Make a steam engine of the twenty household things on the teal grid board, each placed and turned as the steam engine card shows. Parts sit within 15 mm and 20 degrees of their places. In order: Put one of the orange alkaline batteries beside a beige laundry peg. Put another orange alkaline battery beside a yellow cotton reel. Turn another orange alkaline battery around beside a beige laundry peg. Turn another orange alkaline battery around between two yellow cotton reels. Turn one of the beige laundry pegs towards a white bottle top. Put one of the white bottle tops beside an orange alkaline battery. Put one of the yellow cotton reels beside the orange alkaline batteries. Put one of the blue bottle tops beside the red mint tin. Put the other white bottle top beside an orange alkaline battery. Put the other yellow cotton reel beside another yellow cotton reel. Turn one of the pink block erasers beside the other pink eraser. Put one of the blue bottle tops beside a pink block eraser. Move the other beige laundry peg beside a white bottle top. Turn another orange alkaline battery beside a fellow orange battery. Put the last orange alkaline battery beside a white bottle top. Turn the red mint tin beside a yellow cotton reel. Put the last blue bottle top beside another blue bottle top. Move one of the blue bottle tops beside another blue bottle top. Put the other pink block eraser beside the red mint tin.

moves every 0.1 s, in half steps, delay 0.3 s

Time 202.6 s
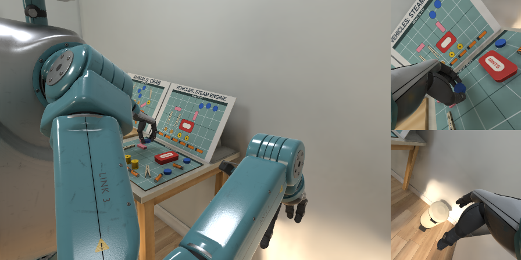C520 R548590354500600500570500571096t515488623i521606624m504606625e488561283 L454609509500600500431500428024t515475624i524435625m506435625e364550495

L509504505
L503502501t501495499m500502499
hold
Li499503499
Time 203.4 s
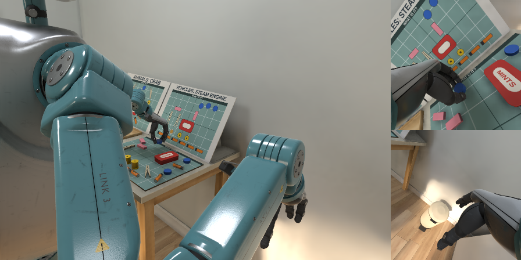C520 R548590354500600500570500571096t515488623i521606624m504606625e488561283 L464612515500600500431500428024t515475624i524435625m506435624e374552495

hold
hold
L500514500t501495499
L500528500t501496499i499503499
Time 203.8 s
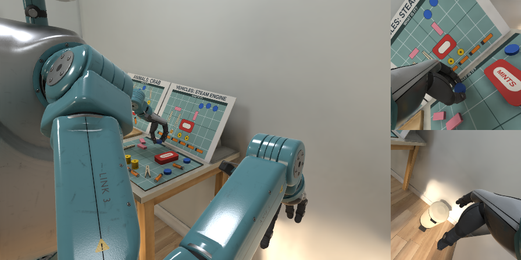C520 R548590354500600500570500571096t515488623i521606624m504606625e488561283 L464612515500600500431500428024t515475624i523435625m506435625e374552495

L500536500
L500534500
L500526500t501494499
L500518500t501495499
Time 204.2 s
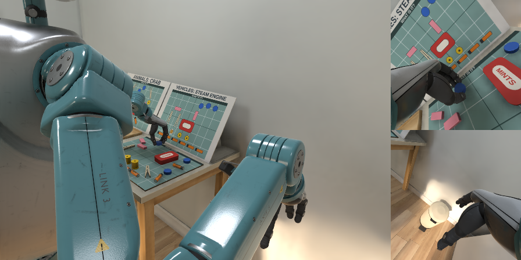C520 R548590354500600500570500571096t515488623i521606624m504606625e488561283 L464615515500600500431500428024t515475624i524435625m506435625e374553494

L500510500t500498500i500501500m500501500
Lt500501500i500499500m500499500
Lt500502500m500498500
Lt500502500i500498500m500498500
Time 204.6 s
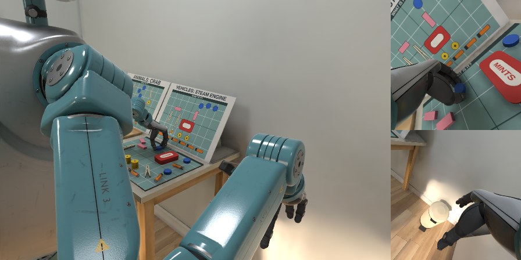C520 R548590354500600500570500571096t515488623i521606624m504606625e488561283 L464620515500600500431500428024t515475624i523435625m506435625e375556493

Lt500503500i500497500m500497500
Lt500505500i500496500m500496500
Lt500505500
Lt500503500i500498500
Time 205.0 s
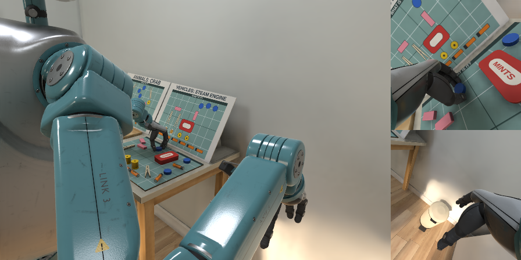C520 R548590354500600500570500571096t515488623i521606624m504606625e488561283 L464621515500600500431500428028t515477624i524434625m506434625e375556493

L500498500t500501500
L500488500
L500476500t500499500i500498500m500498500
L500466500t500498500
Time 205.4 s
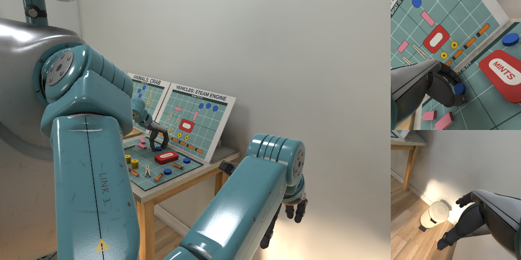C520 R548590354500600500570500571096t515488623i521606624m504606625e488561283 L464621515500600500431500428036t515481624i524430625m506430625e375556493

L502460499m500498500
L502464499i500499500
L500472500
L498484501
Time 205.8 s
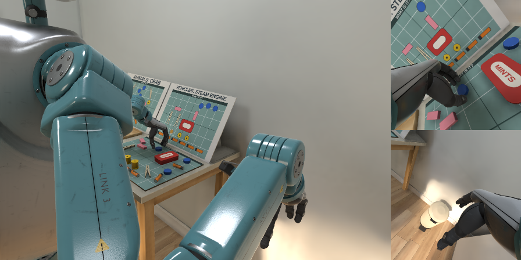C520 R548590354500600500570500571096t515488623i521606624m504606625e488561283 L464616515500600500431500428037t515481624i524428625m506428625e374554494

hold
hold
hold
hold
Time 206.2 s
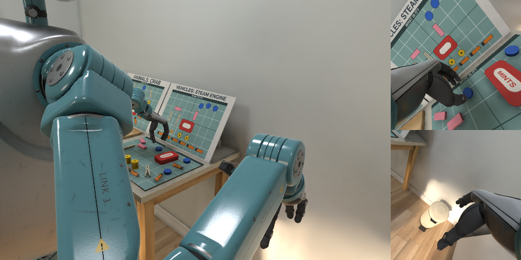C520 R548590354500600500570500571096t515488623i521606624m504606625e488561283 L464610515500600500431500428037t515479624i524428625m506427625e374552495

hold
Lt500503501i500495502m500504498
Lt500513502i497484503m499517487
Lt500524501i495475501m499527469
Lt500527498i493475497m500524460
Lt500520497i494483496m501512467
Lt500511497
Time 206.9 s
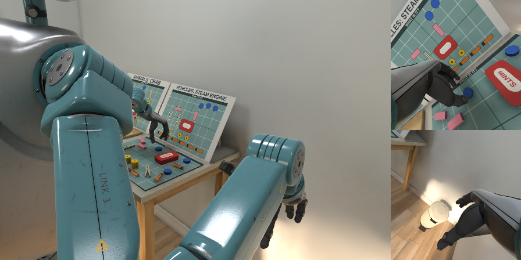C520 R548590354500600500570500571096t515488623i521606624m504606625e488561283 L464610515500600500431500428044t515487626i522416628m505439617e374552495

Lm501501493
Lm500500495
hold
L500500489500504500500t500491501i499509501
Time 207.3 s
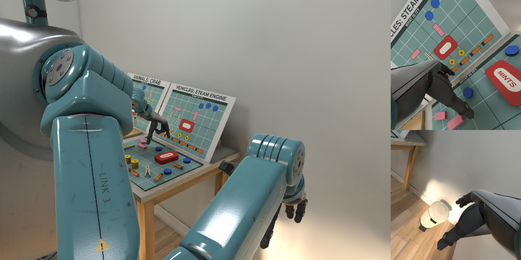C520 R548590354500600500570500571096t515488623i521606624m504606625e488561283 L464610515500600500431500428070t515511623i516395624m506457579e374552495

L498502468500512500500t500485502i499515502
L495502439500522500500t500485499i500516497e486496501
L493502412500532500500t500487493i500513491
L491500396500538500500t500488486i501511484
